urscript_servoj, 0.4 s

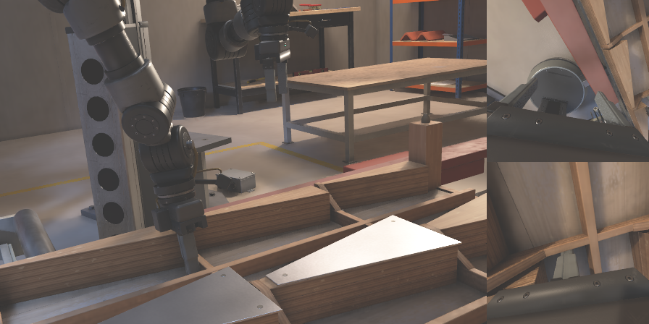R joints 22 55 -98 81 -9 -30 53, 251 -467 490, 16 -9 -98, 69 -71 17, 0. L joints 5 -5 -50 106 2 -113 49, 314 -27 722, 0 0 -100, 0 -100 0, 110. Torso joints 722. Camera 598 -1230 900, -29 92 -27, 96 28 -7
servoj([0.3907, 0.9594, -1.7067, 1.4147, -0.1509, -0.5288, 0.9313]) # right
rq_move(255) # right
servoj([0.0925, -0.0921, -0.8726, 1.8458, 0.0295, -1.9761, 0.8501]) # left
rq_move(0) # left
set_torso([0.722])

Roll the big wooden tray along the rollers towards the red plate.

servoj([0.4147, 0.9291, -1.6850, 1.4184, -0.1571, -0.5256, 0.9343]) # right
servoj([0.0906, -0.0922, -0.8617, 1.8444, 0.0314, -1.9738, 0.8397]) # left
